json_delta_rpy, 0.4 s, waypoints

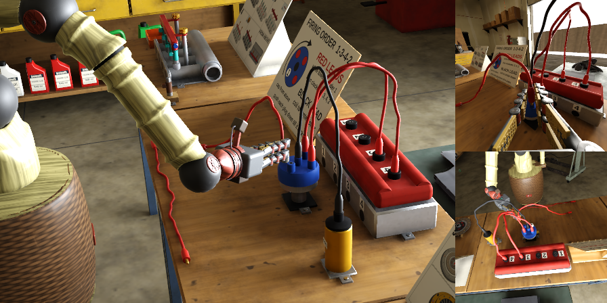R 638 -91 188, 76 60 -25, 62 -79 0, 15. Camera 213 -1482 951, 19 86 -47, 97 -25 -6

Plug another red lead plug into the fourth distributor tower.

{"arm": {"position": {"x": 27.1, "y": 21.1, "z": -3.7}, "rotation": {"roll": 0.1, "pitch": -0.6, "yaw": -0.4}, "grip": 0.00}}
